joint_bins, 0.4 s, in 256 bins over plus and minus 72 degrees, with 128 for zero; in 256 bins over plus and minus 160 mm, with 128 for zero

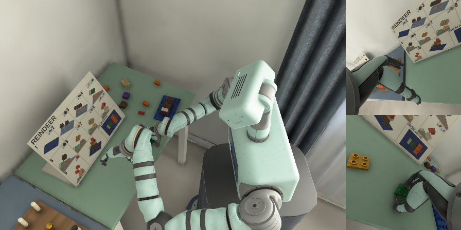R joints 7 34 -23 120 32 -110 113, 406 -280 -2, 3 7 -100, 74 -67 -3, 16, tips 14 19 91, 14 59 91, 5 36 56. L joints 75 14 -48 95 76 -132 118, 517 -55 229, 0 0 -100, -100 0 0, 81, tips 13 10 103, 18 -89 104, 3 -89 105. Torso joints 222. Base. Camera 335 513 1303, -3 -58 -81, -100 5 0

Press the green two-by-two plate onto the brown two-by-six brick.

123 137 140 143 144 122 123 4 128 128 128 128 128 128 128 128 127 128 128 128 128 128 128 128 255 128 128 128 128 128 128 128 128 128 128 128 128 128
